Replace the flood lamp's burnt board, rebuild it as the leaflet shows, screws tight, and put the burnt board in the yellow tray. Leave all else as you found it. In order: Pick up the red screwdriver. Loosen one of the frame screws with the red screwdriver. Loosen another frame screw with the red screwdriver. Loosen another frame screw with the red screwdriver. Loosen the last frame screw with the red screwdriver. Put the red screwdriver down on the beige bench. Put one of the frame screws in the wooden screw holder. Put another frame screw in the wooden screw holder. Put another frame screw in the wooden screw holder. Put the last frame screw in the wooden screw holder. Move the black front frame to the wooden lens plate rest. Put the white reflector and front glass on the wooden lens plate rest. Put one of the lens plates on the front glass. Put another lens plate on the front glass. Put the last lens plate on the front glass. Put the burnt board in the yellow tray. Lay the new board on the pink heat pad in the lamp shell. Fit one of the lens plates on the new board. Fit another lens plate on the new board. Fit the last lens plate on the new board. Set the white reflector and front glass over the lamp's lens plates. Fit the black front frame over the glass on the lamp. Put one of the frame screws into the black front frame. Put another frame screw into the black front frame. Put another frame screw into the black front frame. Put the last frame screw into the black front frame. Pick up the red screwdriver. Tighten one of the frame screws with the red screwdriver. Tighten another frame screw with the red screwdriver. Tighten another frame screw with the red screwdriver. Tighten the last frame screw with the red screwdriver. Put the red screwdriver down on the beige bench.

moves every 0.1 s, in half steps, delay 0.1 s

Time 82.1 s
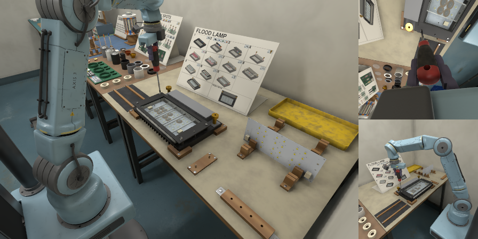C538 R473571447500600500452500412031e437516375

R515500495501606498500
R515504493502604501500
R515510488502602501500
R505510493500542500500
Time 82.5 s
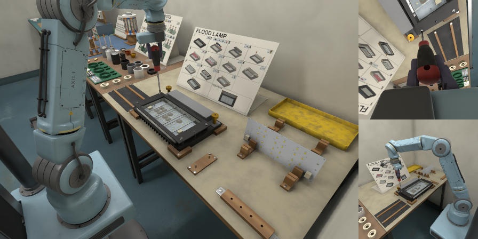C538 R477571447500600500404500473031e436516376

R494506504501456498500
R488506510498406499500
R486504510498392499500
R485504505498392499500
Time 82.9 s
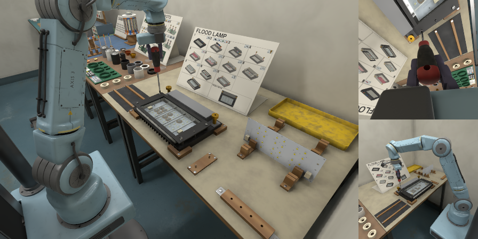C538 R476572447500600500408500462031e436516376

R485504501500390500500
R485504499498390499500
R485504494498392499500
R486504493498392499500
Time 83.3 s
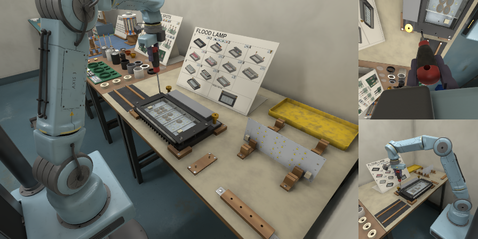C538 R472572447500600500464500407031e437515374

R489504490500392500500
R491504488499396497500
R493504485501394498500
R497504484501396498500
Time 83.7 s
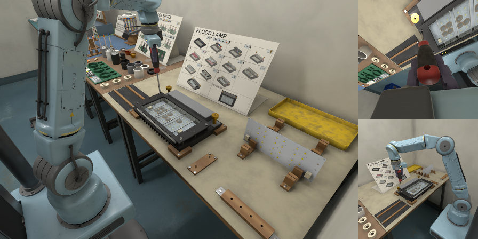C538 R469572445499600500541500409031e438514371

R502504484499398497500
R504504484499398497500
R507504486501398498500
R509504486501402498500
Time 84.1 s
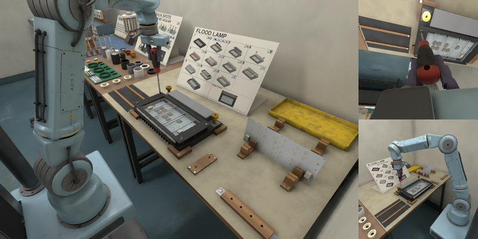C538 R469572441499600500593501464031e439513367

R510504489501402498500
R514504490501402498500
R515504493501400498500
R517504495501400498500
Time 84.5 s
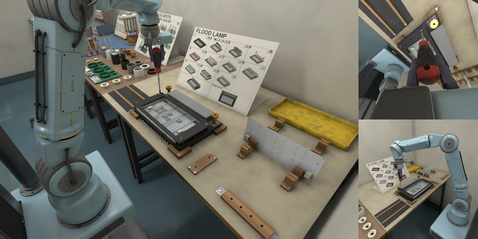C538 R471572439499600500593501535031e440513364

R518504498501400498500
R519504501501400498500
R518504504503400499500
R517504506501398498500
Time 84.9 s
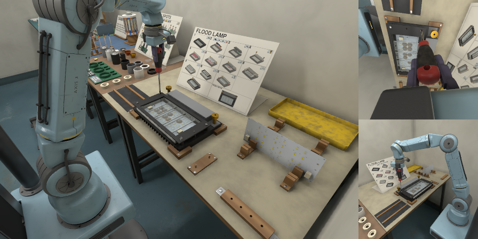C538 R474572438500600500545501589031e444513364

R514504507501416498500
R507504505501458498500
R504504501
R502504501501496498500
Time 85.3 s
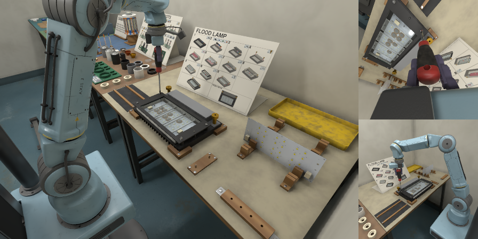C538 R477572439500600500491500600031e447514364

hold
hold
R494500498501542498500
R489494494501586498500
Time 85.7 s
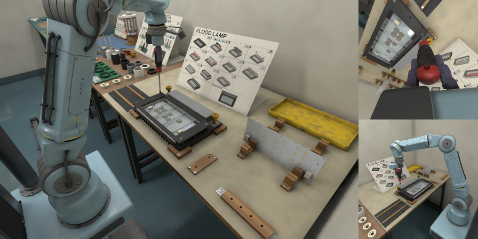C538 R477572439500600500489500599031e447514364

R485492494501598498500
R485494499501596498500
R483498500501596498500
R484500503500596500500
